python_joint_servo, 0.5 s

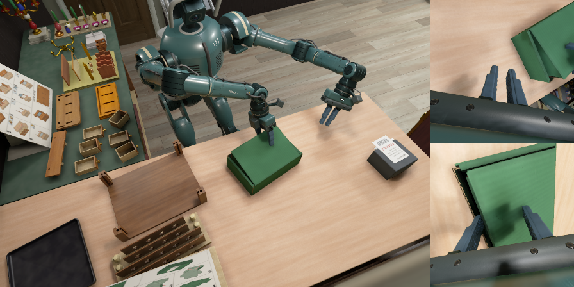R joints 118 3 -120 89 98 -60 -8, 511 30 104, 37 0 -93, 93 0 37, 66. L joints 74 41 -50 63 95 -91 -20, 605 256 143, 16 -55 -82, -66 -68 33, 15. Torso joints 319. Base. Camera 939 -449 968, -50 28 -82, 55 83 -5
right.servo_j([2.065, 0.049, -2.101, 1.553, 1.708, -1.052, -0.136])
right.gripper.move(0.066)
left.servo_j([1.299, 0.707, -0.873, 1.092, 1.651, -1.580, -0.356])
left.gripper.move(0.015)
torso.move(0.319)
base.move(0.000, 0.000, 0.000)

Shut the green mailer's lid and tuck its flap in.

right.servo_j([1.926, 0.036, -2.034, 1.345, 1.907, -1.199, -0.383])
left.servo_j([1.443, 0.630, -0.993, 0.899, 1.378, -1.518, -0.963])
left.gripper.move(0.024)
